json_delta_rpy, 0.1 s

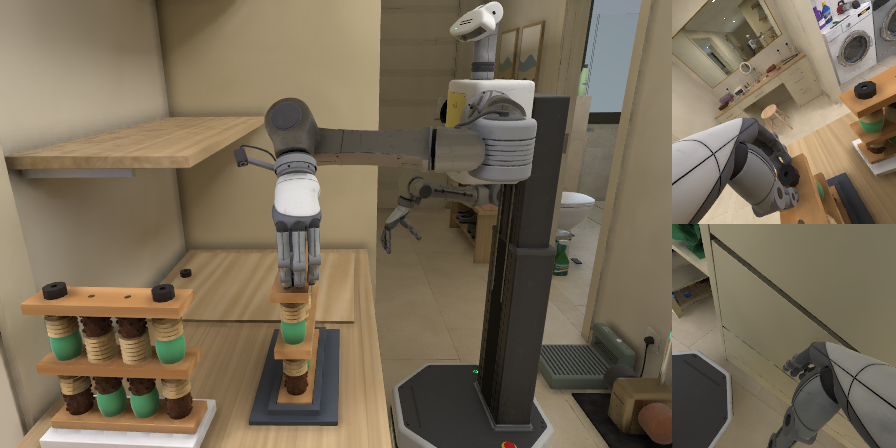R 223 -246 792, -38 0 -93, 93 2 -38, 104, tips 9 -10 133, 25 112 135, 7 113 135, -11 113 131. L 526 733 1117, 0 0 -100, 17 -99 0, 33, tips 15 -26 134, 25 -75 135, 7 -75 135, -12 -75 131. Base. Camera 446 1361 1400, 2 -95 -31, -100 -2 -1

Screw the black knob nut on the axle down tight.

{"left": {"rotation": {"roll": 0.0, "pitch": 0.0, "yaw": -3.0}, "grip": 0.23, "thumb": {"thumb_x": 1.0, "thumb_y": -4.0, "thumb_z": 0.0}, "index": {"index_x": 0.0, "index_y": 3.0, "index_z": 0.0}, "middle": {"middle_x": 0.0, "middle_y": 4.0, "middle_z": 0.0}, "ring": {"ring_x": 0.0, "ring_y": 3.0, "ring_z": 0.0}}}
